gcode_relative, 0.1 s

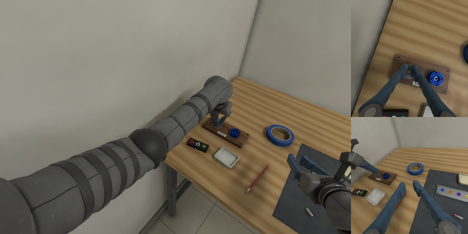R 563 -230 141, 87 13 -47, 14 -99 0, 22. L 766 41 50, 40 -10 -91, -24 -97 0, 12. Camera 119 35 639, 69 23 -68, 33 -94 1

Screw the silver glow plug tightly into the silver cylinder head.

T2 G91 G1 X0.4 Y0.3 Z-1.0 A0.0 B-0.2 C6.3 S12.0
